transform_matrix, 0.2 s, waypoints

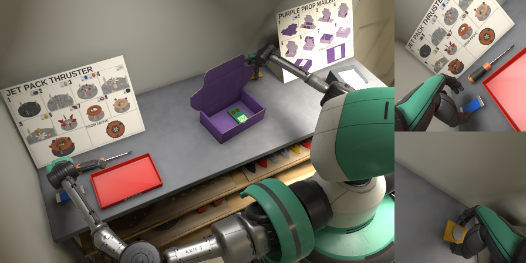R 749 -225 16, -3 -13 -99, 97 -26 0, 45, tips 15 14 124, 24 72 126, 6 76 125, -9 40 58, -21 39 53. L 501 631 88, 2 14 -99, -100 1 -2, 49, tips 15 -15 124, 23 -79 126, 6 -79 125, -10 -40 66, -22 -39 60. Base. Camera -149 503 1035, 55 -27 -79, -43 -90 1
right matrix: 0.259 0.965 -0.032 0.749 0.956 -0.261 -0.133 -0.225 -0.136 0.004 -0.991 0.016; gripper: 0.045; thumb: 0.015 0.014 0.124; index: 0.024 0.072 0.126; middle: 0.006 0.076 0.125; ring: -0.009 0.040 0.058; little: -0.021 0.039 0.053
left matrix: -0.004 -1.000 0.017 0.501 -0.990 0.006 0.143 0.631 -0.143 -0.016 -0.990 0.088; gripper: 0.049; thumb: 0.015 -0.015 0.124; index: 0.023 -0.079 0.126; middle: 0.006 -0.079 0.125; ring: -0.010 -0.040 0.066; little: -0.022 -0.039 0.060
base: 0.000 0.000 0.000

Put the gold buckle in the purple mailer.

right matrix: 0.258 0.965 -0.040 0.748 0.956 -0.261 -0.133 -0.226 -0.139 -0.004 -0.990 0.014; gripper: 0.030; thumb: 0.016 0.030 0.122; index: 0.023 0.059 0.123; middle: 0.006 0.070 0.124; ring: -0.010 0.041 0.057; little: -0.021 0.040 0.052
left matrix: -0.007 -1.000 0.016 0.502 -0.990 0.009 0.142 0.631 -0.142 -0.015 -0.990 0.088; thumb: 0.015 -0.014 0.124; index: 0.023 -0.078 0.125; middle: 0.006 -0.078 0.125; little: -0.021 -0.039 0.059
